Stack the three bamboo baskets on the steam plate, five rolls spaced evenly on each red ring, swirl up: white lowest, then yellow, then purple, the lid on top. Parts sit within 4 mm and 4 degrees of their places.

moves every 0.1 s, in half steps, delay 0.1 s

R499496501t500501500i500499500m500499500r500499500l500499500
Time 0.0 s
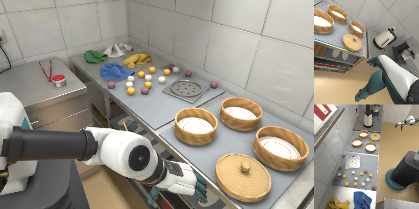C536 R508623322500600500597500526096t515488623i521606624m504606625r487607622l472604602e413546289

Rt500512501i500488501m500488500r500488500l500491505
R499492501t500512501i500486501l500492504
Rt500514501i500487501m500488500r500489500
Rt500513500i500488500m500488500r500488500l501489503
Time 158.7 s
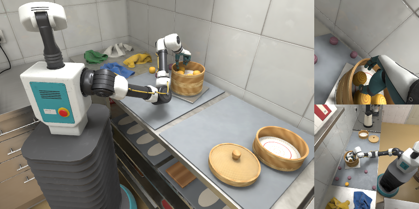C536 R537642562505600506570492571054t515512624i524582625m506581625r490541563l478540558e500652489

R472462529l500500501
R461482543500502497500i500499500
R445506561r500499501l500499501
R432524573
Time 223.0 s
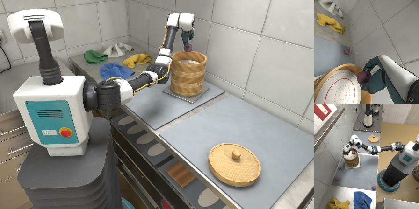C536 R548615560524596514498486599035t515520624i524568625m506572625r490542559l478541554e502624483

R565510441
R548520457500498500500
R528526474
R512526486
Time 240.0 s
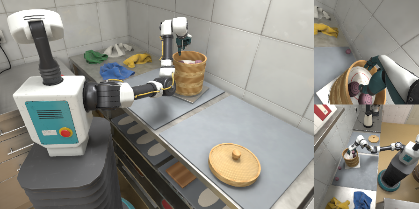C536 R533618551507599514528485595054t515512624i524581625m506581625r490540566l479539560e505637477

B508502497
B517504493
R496498504 B526506489
B533508486
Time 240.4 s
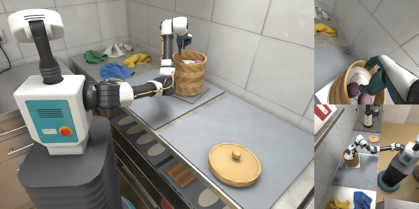C536 R534617553507599514530484594054t515512624i524581625m506581625r490540566l479539560e505637479

B539509484
B544510482
B546510481
B547510481
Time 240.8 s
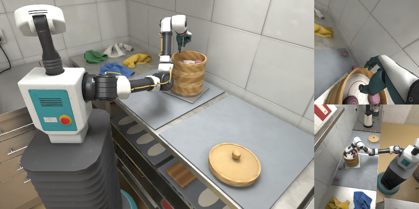C536 R536618565508599513535485593054t515512624i524581625m506581625r490540566l479539560e503637493

B546510481
B542509483
B538509484
B530507487
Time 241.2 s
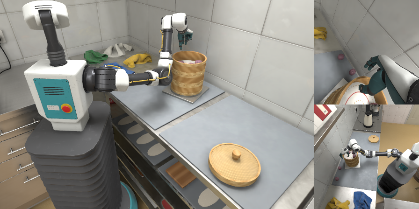C536 R539618576508599513539485591054t515512624i524581625m506581625r490540566l479539560e503637503

B524506490
B514503494
hold
hold
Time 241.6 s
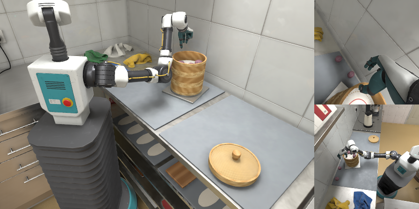C536 R540618581509599513541485590054t515512624i524581625m506581625r490540566l479539560e503637510

hold
hold
hold
hold
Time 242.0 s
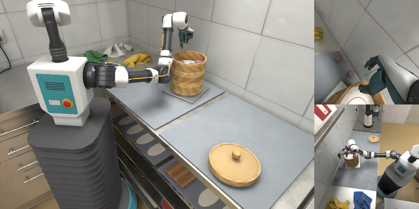C536 R540618579509599513541485590054t515512624i524581625m506581625r490540566l479539560e503637510

hold
hold
hold
R505498509
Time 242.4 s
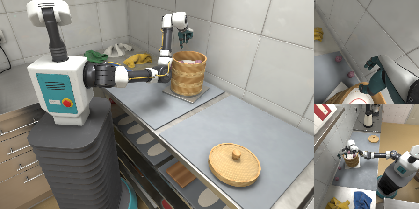C536 R540618580509599513541485590054t515512624i524581625m506581625r490540566l479539560e502637510

R515502524500504500500
R531508548501514499500
R542512565503522497500
R550518576503530497500
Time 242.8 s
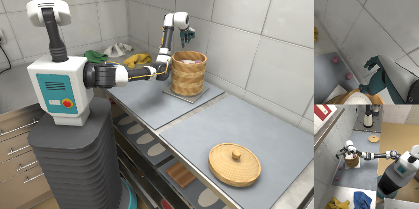C536 R546620588510599513548484586054t515512624i524581625m506581625r490540566l479539560e497633518

R552520578503532497500
R543524566503530497500
R530526549503524497500
R518544530504524496500
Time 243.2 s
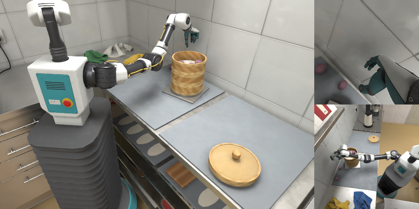C536 R555625601512599512563483576054t515512624i524581625m506581625r490540566l479539560e489624528

R509564516504526496500
R503592509503530497500
R500604506503536497500
R497616503503538497500
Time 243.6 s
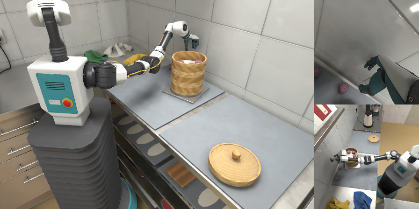C536 R557638604516598511574481564054t515512624i524581625m506581625r490540566l479539560e487630528

R496616501504538496500
R496610498506536497500
R496600498504534499500
R497582497501524499500
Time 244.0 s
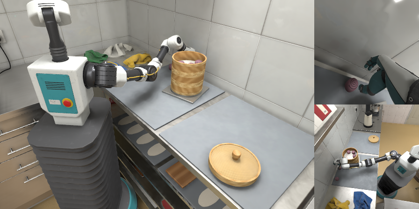C536 R557664605520598509589478540054t515512624i524581625m506581625r490540566l479539560e481645526

R497558497501514499500
R497530497
R497512497
hold
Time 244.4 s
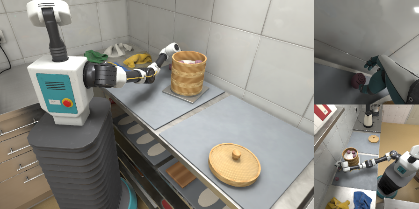C536 R557672605521597508591477535054t515512624i524581625m506581625r490540566l479539560e480647526

hold
hold
R496508496t500498500i500503500m500503500
R496520496
R496534496
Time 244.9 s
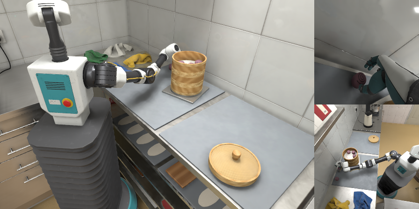C536 R557674605521597508591477535056t515511624i524583625m506583625r490540566l479539560e480647526

R497534497500500500500
R497530497
R496520498
R494510497
